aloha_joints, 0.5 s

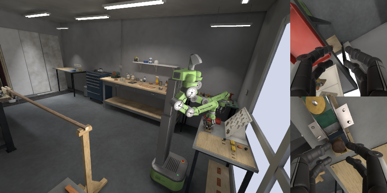R joints -44 -39 87 60 126 140 -165, 327 44 63, 0 0 -100, 91 -42 0, 32, tips 18 -24 146, 18 24 146, -18 24 146, -18 -24 147. L joints 38 -1 64 52 114 155 -46, 441 476 97, 0 0 -100, 54 84 -1, 26, tips 18 21 146, 18 -21 147, -18 -21 147, -18 21 147. Torso joints 766. Base. Camera 278 -1432 766, -44 84 -32, 87 49 8
[0.657, -0.016, 1.110, 0.915, 1.996, 2.698, -0.809, 0.20, 0.018, 0.021, 0.146, 0.018, -0.021, 0.147, -0.018, -0.021, 0.147, -0.018, 0.021, 0.147, -0.775, -0.679, 1.523, 1.056, 2.195, 2.449, -2.878, 0.26, 0.018, -0.024, 0.146, 0.018, 0.024, 0.146, -0.018, 0.024, 0.146, -0.018, -0.024, 0.147, 0.766, 0.000, 0.000, 0.000]

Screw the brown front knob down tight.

[0.657, -0.016, 1.110, 0.915, 1.995, 2.698, -0.809, 0.20, 0.018, 0.021, 0.146, 0.018, -0.021, 0.147, -0.018, -0.021, 0.147, -0.018, 0.021, 0.147, -0.775, -0.679, 1.522, 1.056, 2.194, 2.450, -2.876, 0.08, 0.018, -0.018, 0.146, 0.018, 0.020, 0.147, -0.018, 0.017, 0.146, -0.018, -0.016, 0.147, 0.766, 0.000, 0.000, 0.000]
